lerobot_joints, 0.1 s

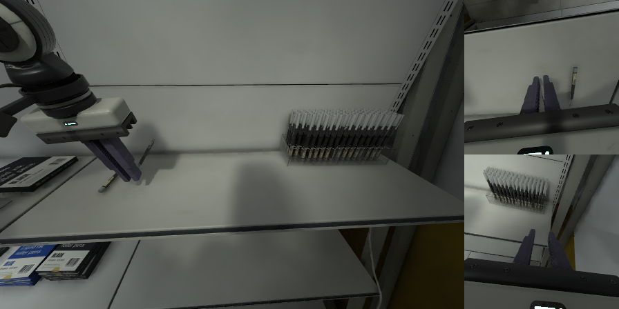R joints 112 83 -50 105 104 -101 11, 405 -405 1313, 70 23 -67, 31 -95 0, 30. L joints 142 69 -107 121 111 -99 -111, 375 306 1149, 25 0 -97, -29 95 -8, 10. Torso joints 374. Base. Head 13 31. Camera 158 21 1367, 83 20 -51, 23 -97 0
{"right_j1.pos": 111.6, "right_j2.pos": 83.4, "right_j3.pos": -49.5, "right_j4.pos": 105.0, "right_j5.pos": 104.0, "right_j6.pos": -101.0, "right_j7.pos": 11.4, "right_grip.pos": 23, "left_j1.pos": 142.1, "left_j2.pos": 69.5, "left_j3.pos": -106.6, "left_j4.pos": 121.1, "left_j5.pos": 110.7, "left_j6.pos": -99.4, "left_j7.pos": -110.9, "left_grip.pos": 8, "t1.pos": 374.2, "forward.pos": 0.0, "left.pos": 0.0, "turn_left.pos": 0.0, "pan.pos": 13.2, "tilt.pos": 31.0}

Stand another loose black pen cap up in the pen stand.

{"right_j1.pos": 111.6, "right_j2.pos": 83.3, "right_j3.pos": -49.5, "right_j4.pos": 104.8, "right_j5.pos": 103.9, "right_j6.pos": -101.1, "right_j7.pos": 11.3, "right_grip.pos": 23, "left_j1.pos": 146.6, "left_j2.pos": 67.4, "left_j3.pos": -105.3, "left_j4.pos": 126.2, "left_j5.pos": 108.1, "left_j6.pos": -90.0, "left_j7.pos": -97.1, "left_grip.pos": 0, "t1.pos": 373.6, "forward.pos": -0.1, "left.pos": -0.1, "turn_left.pos": 0.0, "pan.pos": 13.1, "tilt.pos": 31.0}
